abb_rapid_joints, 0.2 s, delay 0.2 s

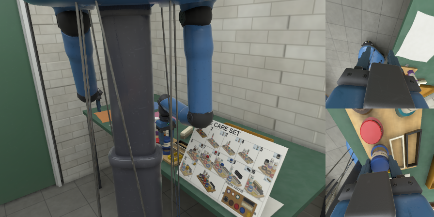R joints -25 -13 104 0 -91 -6, 328 -98 86, 0 0 -100, 52 -86 0, 49. L joints 15 24 76 0 -100 23, 564 346 182, 0 0 -100, 62 -78 0, 51. Torso joints 837. Base. Camera -823 -110 680, 94 2 -33, 1 -100 -3
T_ROB_R: MoveAbsJ [-25.3,-12.9,104.4,0.1,-91.1,-5.9], vmax, fine, tool0;
T_ROB_R: g_MoveTo 49.4;
T_ROB_L: MoveAbsJ [15.2,24.1,76.3,0.1,-100.4,23.1], vmax, fine, tool0;
T_ROB_L: g_MoveTo 50.9;
Set_torso [836.5];
Set_base [0.0,0.0,0.0];

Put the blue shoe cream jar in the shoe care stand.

T_ROB_R: MoveAbsJ [-25.3,-12.6,101.7,0.1,-88.6,-5.9], vmax, fine, tool0;
T_ROB_R: g_MoveTo 39.4;
Set_base [-0.1,-0.1,0.0];
